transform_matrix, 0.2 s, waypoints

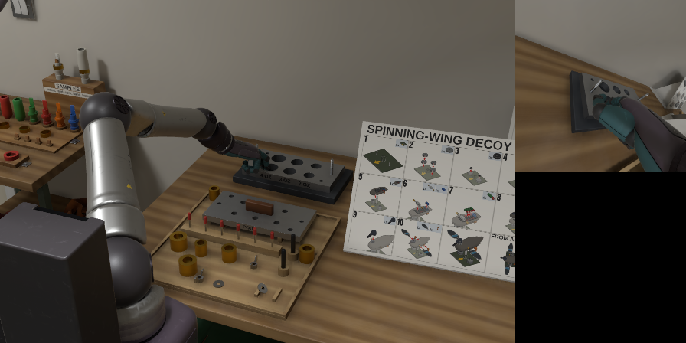R 761 60 30, 6 -4 -100, 79 -61 7, 5, tips 51 87 77, 20 108 121, 10 106 123, -10 40 58, -14 33 65. Base. Camera -687 -552 943, 81 32 -49, 36 -93 -1
matrix: 0.615 0.786 0.060 0.761 0.788 -0.614 -0.041 0.060 0.004 0.073 -0.997 0.030; gripper: 0.005; thumb: 0.051 0.087 0.077; index: 0.020 0.108 0.121; middle: 0.010 0.106 0.123; ring: -0.010 0.040 0.058; little: -0.014 0.033 0.065
base: 0.000 0.000 0.000

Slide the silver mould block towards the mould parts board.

matrix: 0.590 0.805 0.057 0.751 0.808 -0.589 -0.039 0.082 0.002 0.069 -0.998 0.027; gripper: 0.000; index: 0.023 0.079 0.125; middle: 0.009 0.084 0.124; ring: -0.010 0.037 0.058; little: -0.013 0.034 0.062
